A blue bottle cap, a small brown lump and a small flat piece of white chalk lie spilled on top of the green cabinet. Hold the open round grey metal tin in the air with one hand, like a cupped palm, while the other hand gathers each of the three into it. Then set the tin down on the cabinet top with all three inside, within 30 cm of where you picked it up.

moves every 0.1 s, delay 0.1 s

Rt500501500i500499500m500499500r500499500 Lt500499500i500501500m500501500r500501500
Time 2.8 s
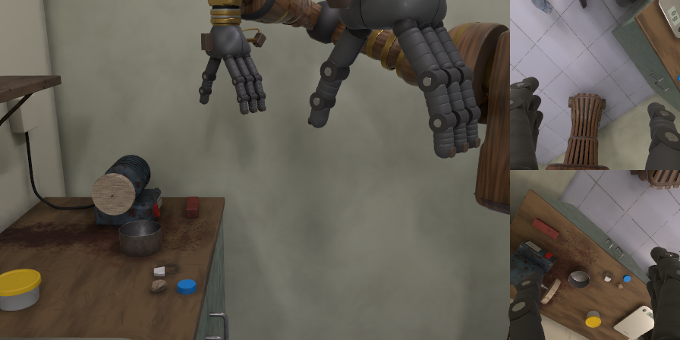C516 R490536507500600500569500428126t500425645i523574647m500574647r477574647e547499568 L532520368500600500431500572126t500576645i523426647m500426647r477426647e609491394

R498503499501496501500t500509500i500491500m500491500r500491500 L498502497503502502500t500491500i500509500m500509500r500509500
R494507497504489504500t500512500i500488500m500488500r500488500 L494507493507506506500t500490502i500503501m500503501r500503501e499516486
R490514495507481507500t500511499i500489499m500489499r500489499 L490514487512511511500t500480505i500510503m500510503r500510503e497532475
R487521493509473508500t500503500i500502500m500502500r500502500 L487520482517515516500t500498499i500504499m500504499r500504499
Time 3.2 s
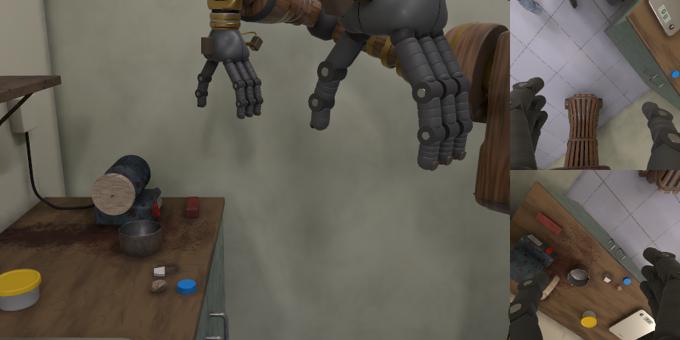C516 R487539506494600505579508440108t500436645i523562647m500562647r477562647e546496566 L530523366492599511438487578116t500565647i523432648m500432648r477432648e608498388

R486527492510468508500t500510502i500496501m500496501r500496501 L483524481519517521500i500502499m500502499r500502499
R487529492511466508500t500498500i500497500m500497500r500497500 L479525484518517524500t500505497i500500498m500500498r500500498
R488531492511465508500t500501499i500497499m500497499r500497499 L477526488515517527500t500501498i500502499m500502499r500502499
R489531492511465507500t500503500i500499500m500499500r500499500 L476527493511517529500t500494502i500504501m500504501r500504501
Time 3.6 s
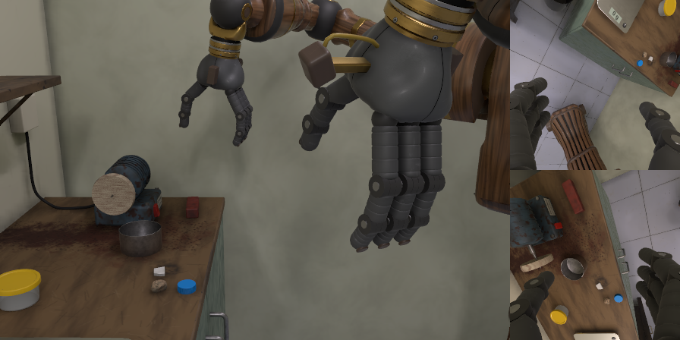C516 R481552503477596514596525489104t500438646i523559647m500559647r477559647e543499564 L520534359466585541472449581112t500566645i523437647m500437647r477437647e611511376

R489531489510465506500t500523500i500490501m500490501r500490501 L475532499508517530500t500474502i500513502m500513502r500513502
R489530487510465507500t500501499i500499500m500499500r500499500 L476535505506516530500t500493501i500504501m500504501r500504501
R488528486510465508500t500507500i500495500m500495500r500495500 L478537512503515531500t500485501i500508501m500508501r500508501
R487526485510465508500t500490498i500505499m500505499r500505499 L481537518501514531500t500512497i500494498m500494498r500494498
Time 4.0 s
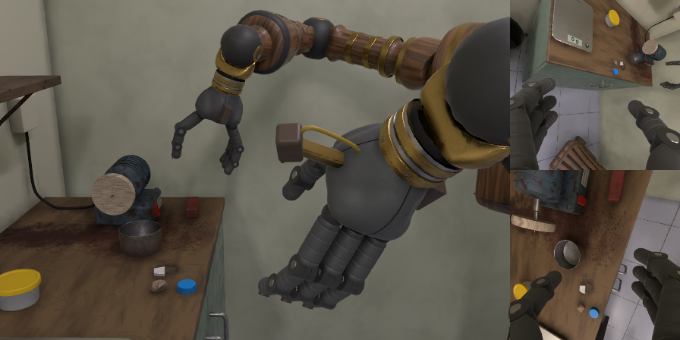C516 R475565497460591513584531543091t500447646i523555647m500555647r477555647e540512565 L510549362446559559518439577090t500552647i523445648m500445648r477445648e612531373

R486524484511465508500t500493499 L485537525499513530500
R484523484511465509500t500493499 L488537529498511531500
R481521486513466509500 L491537533498509532500t500506499
R476521489514467508500 L493537535497507533500
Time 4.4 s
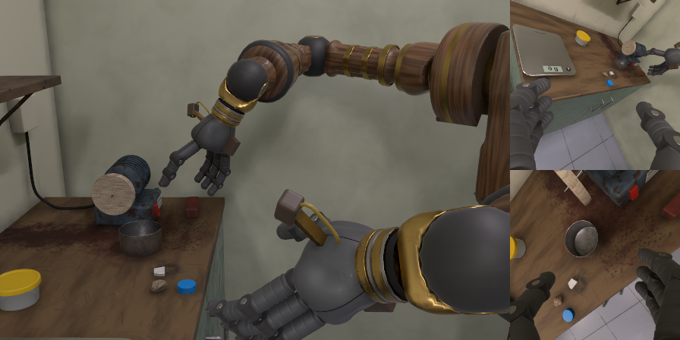C516 R467576491445583503546528584101t500440645i523559647m500559647r477559647e539515564 L504565375435532569556459572106t500562645i523439646m500439646r477439646e614555379

R473519494516468508500 L496536532497504534500i500499500m500499500r500499500
R471519500517470507500 L498536526497500533500
R473517505515476505500 L499530519497497527500
R479512507512483504500 L500523512498497519500
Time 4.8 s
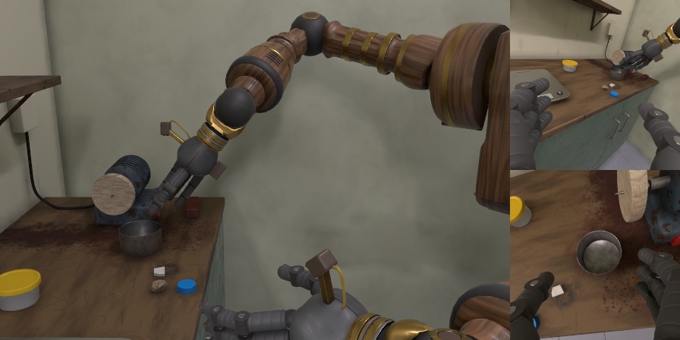C516 R455584490437578497503506600102t500440645i523559647m500559647r477559647e536504557 L502579386428503569569492572108t500564645i523438646m500438646r477438646e619572389

R488506505507490502500 L500513505498498511500
R495501502 L501505501499499504500
R499499500
hold
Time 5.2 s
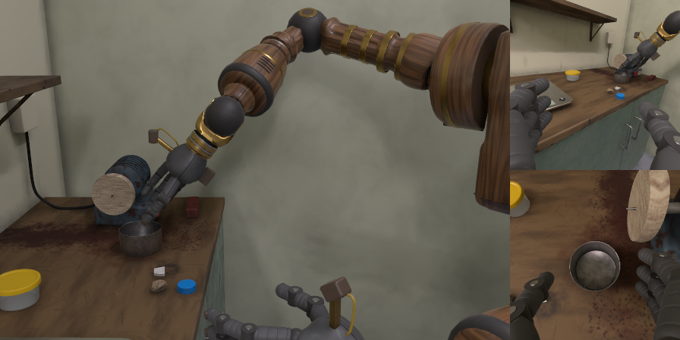C516 R452586491436577496493500600102t500440645i523559647m500559647r477559647e535503555 L502583387426496567567500574108t500564645i523438646m500438646r477438646e620573390

L500499500
hold
hold
L500498501
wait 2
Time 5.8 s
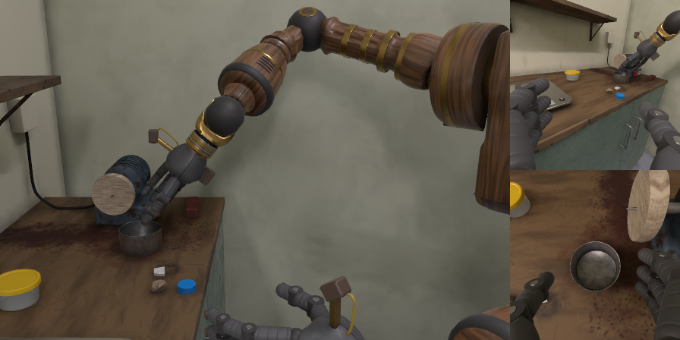C516 R452586491436577496494500600102t500440645i523559647m500559647r477559647e535503555 L502582388426497568568500574108t500564645i523438646m500438646r477438646e619573390

R500502500
R500511500
R500521500t500501500i500499500m500499500r500499500
R496527499
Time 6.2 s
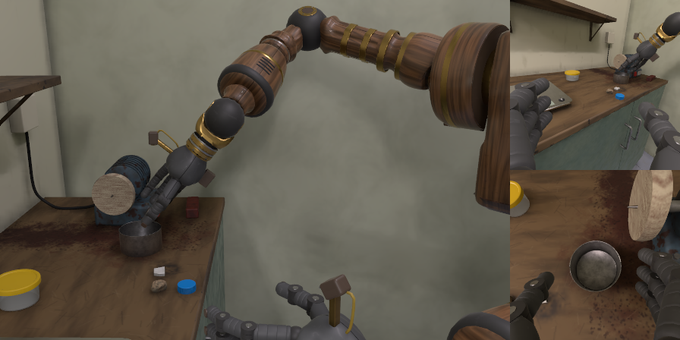C516 R452589491436577496494500600102t500440645i523559647m500559647r477559647e533501552 L502582388426497568568500574108t500564645i523438646m500438646r477438646e619573390

R492528499
R489521499
R488513499
R493506499
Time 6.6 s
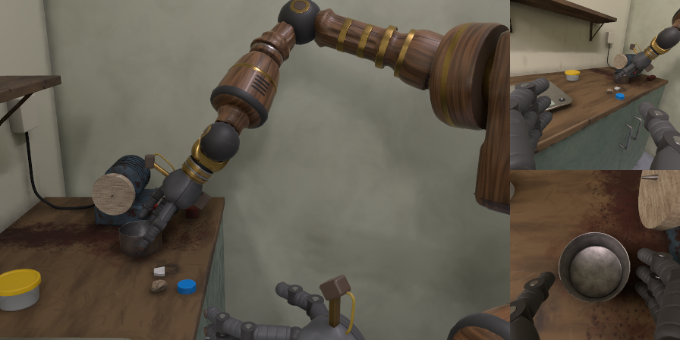C516 R448600491436577496494500600101t500440645i523558647m500558647r477558647e527497538 L502582387426497567568500574108t500564645i523438646m500438646r477438646e619573390

R498501500
hold
hold
hold
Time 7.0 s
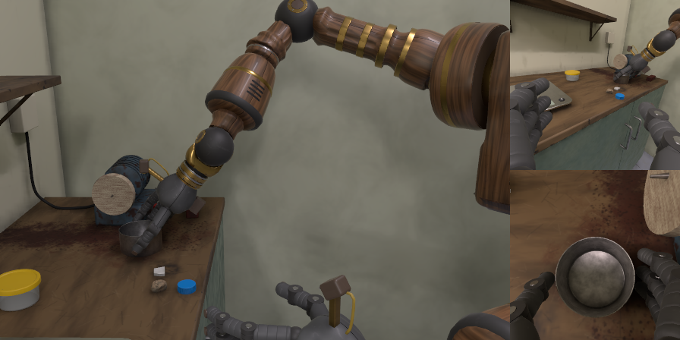C516 R447601490436577496494500600101t500440645i523558647m500558647r477558647e527497537 L502582388426497568568500574108t500564645i523438646m500438646r477438646e619573390

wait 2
Rt500511501i500494501m500494501r500494501
Rt500503500i500497500m500497500r500497500
Rt500510501i500494501m500494501r500494501
Rt500526498i500486500m500486500r500486500
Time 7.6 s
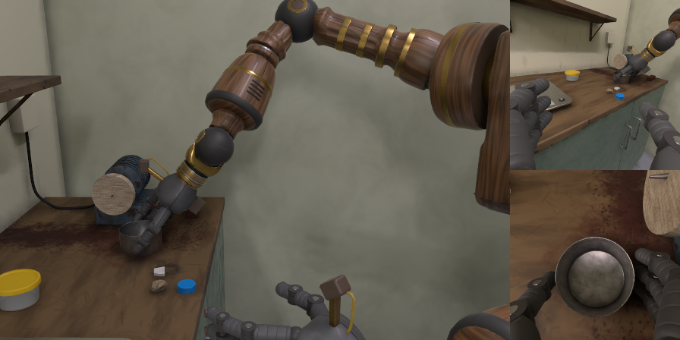C516 R447601490436577496494500600092t500446646i523555647m500555647r477555647e527497537 L502582388426497568568500574108t500564645i523438646m500438646r477438646e619573390

Rt500501500i500499500m500499500r500499500
Rt500510500i500494500m500493500r500494500
Rt500489499i500506499m500503499r500506499
Rt500495499i500500499m500501499r500500499
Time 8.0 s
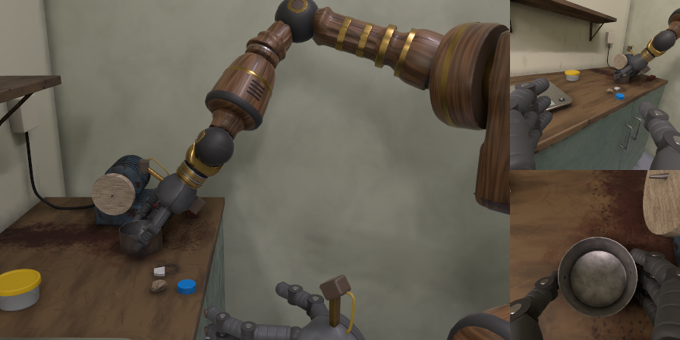C516 R447601490436577496494500600079t500454646i523548647m500551647r477548647e527497537 L502582388426497568568500574108t500564645i523438646m500438646r477438646e619573390

Rt500500499i500498500m500499500r500498500
Rt500510499i500492500m500493500r500492500
Rt500500499i500499500m500497500r500499500
Rt500499500m500501500r500501500
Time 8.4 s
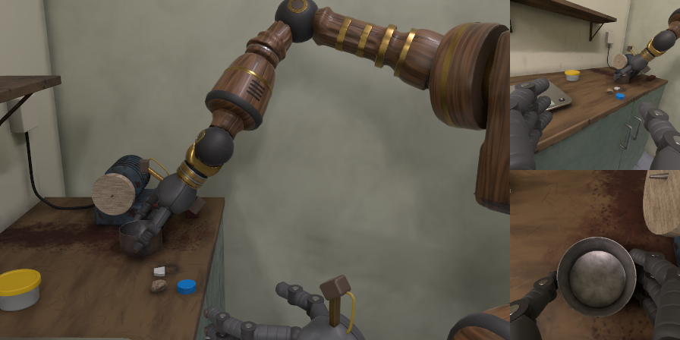C516 R446601490436577496494500600080t500452645i523547647m500549647r477546647e527497537 L502582388426497568568500574108t500564645i523438646m500438646r477438646e619573390

Rt500509500i500496500m500496500r500496500
Rt500520498i500490499m500490500r500490499
Rt500525496i500487499m500486499r500487499
Rt500532493i500483498m500481499r500483498
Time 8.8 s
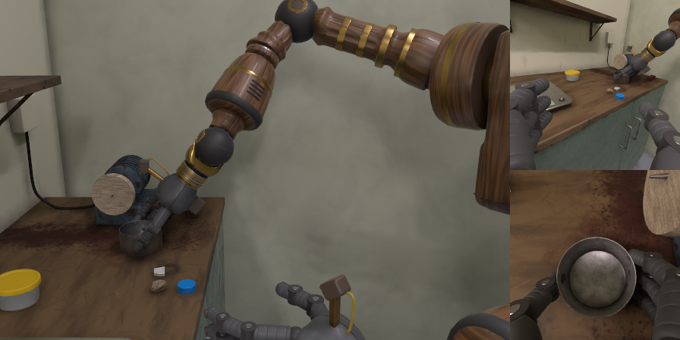C516 R446601490436577496494500600077t500454645i523546646m500549646r477545646e527497537 L502582388426497568568500574108t500564645i523438646m500438646r477438646e619573390

Rt500529495i500485499m500483499r500485499
R502497500t500523497i500488500m500486500r500488500
R504493499t500517498i500491500m500490500r500492500
R510488497500499501500t500513499i500493500m500492500r500494500
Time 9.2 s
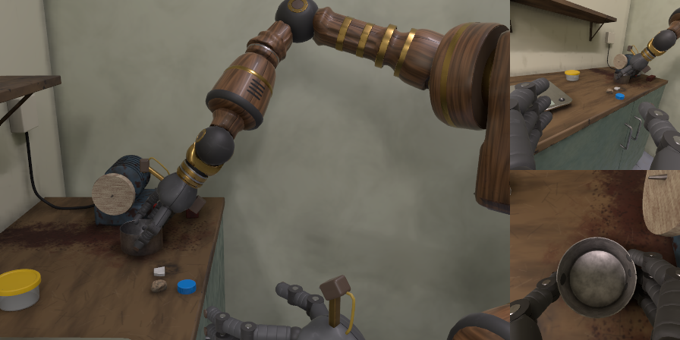C516 R447600490436577496494500600077t500455645i523546646m500549646r477545647e528497539 L502582388426497568568500574108t500564645i523438646m500438646r477438646e619573390

R517483493500497500500t500511500i500494500
R521480490500494500500t500510500i500495500m500493500r500495500
R523480488500491500500
R524482487500490500500t500513499i500494500m500492500r500494500
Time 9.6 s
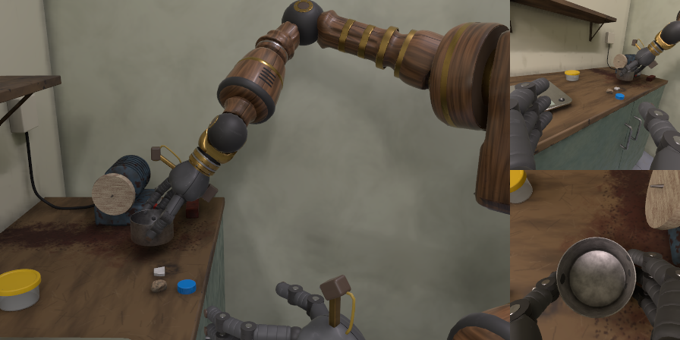C516 R456592486437577491485500599078t500453645i523546646m500549646r477545647e533501552 L502582388426497568568500574108t500564645i523438646m500438646r477438646e619573390

R523484486500489500500t500515499i500493500m500491500r500493500
R521487484500489500500t500516499
R518489484500490500500t500518498i500490500m500488500r500490500e511553520
R517490483500492500500e510557514
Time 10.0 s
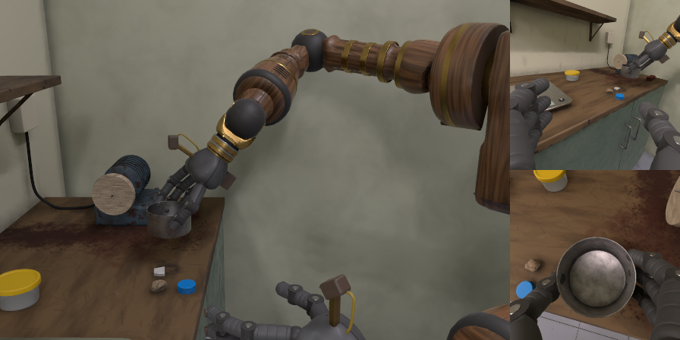C516 R465586479439577481470500595077t500454645i523545647m500549646r477545647e539521565 L502582388426497568568500574108t500564645i523438646m500438646r477438646e619573390

R516491483499493500500e504530504
R515491484500493500500t500517499i500491500m500489500e502515501
R513492486500494500500e502530497
R510494488500496500500t500516499i500492500m500490500r500492500
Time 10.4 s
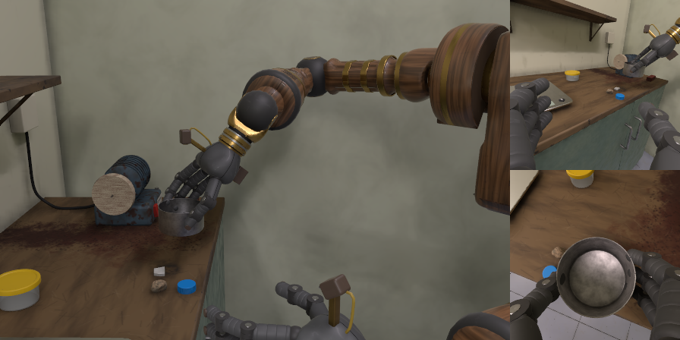C516 R472582472441577475460500592077t500454645i523545647m500548647r477545647e540535565 L502582387426497568568500574108t500564645i523438646m500438646r477438646e619574390

R505497493
R501500498500499500500
R500499499t500518498i500491500m500489500r500491499
hold
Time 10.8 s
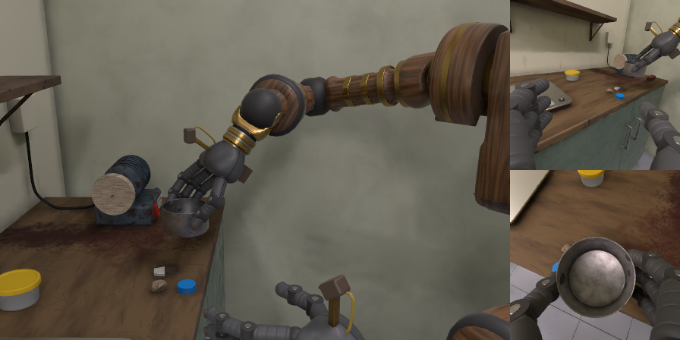C516 R473581470442577473458500591077t500454645i523545647m500548647r477545647e541543564 L502582388426497568568500574108t500564645i523438646m500438646r477438646e619573390

hold
R502499492499497500500
R504499481499493500500
R506499471500489500500
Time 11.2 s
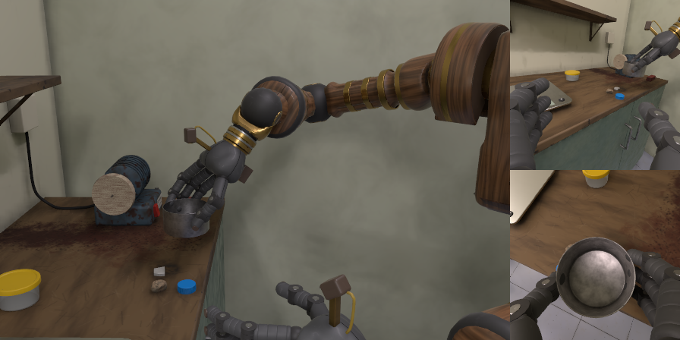C516 R474581466443577470454501589077t500454645i523545647m500548647r477544647e541553560 L502582388426497568568500574108t500564645i523438646m500438646r477438646e619573390

R507498464500487501500
R508498460500485501500t500517499m500490500r500492500
R509497457500484500500
R509497455500483500500
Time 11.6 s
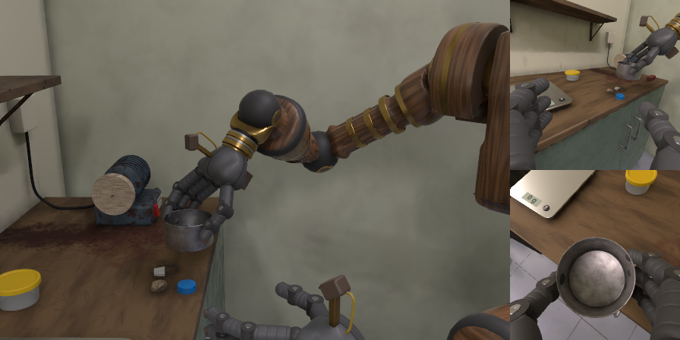C516 R477580449451577458435500576077t500453645i523545647m500548647r477545647e542577538 L502582388426497567568500574108t500564645i523438646m500438646r477438646e619573390

R509497454500482501500
R510497454500482501500
R510497454500483500500t500518498m500489500
R509497454499483500500
